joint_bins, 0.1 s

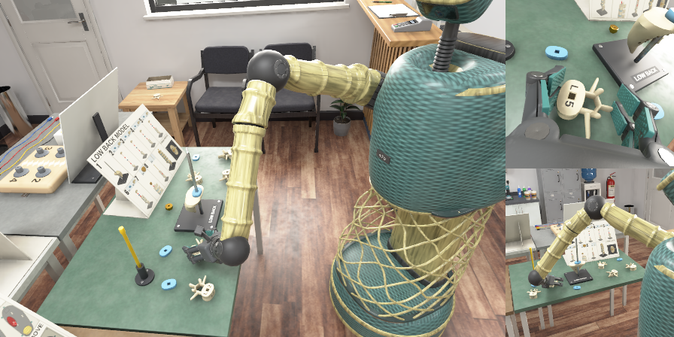R joints 117 -9 29 85 98 78 145, 836 -61 43, 29 -76 -59, -93 -37 1, 80. Torso joints 525. Base. Camera 885 669 860, -26 -76 -60, -92 38 -8

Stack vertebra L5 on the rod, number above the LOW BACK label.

136 131 130 135 126 126 125 154 128 128 128 128
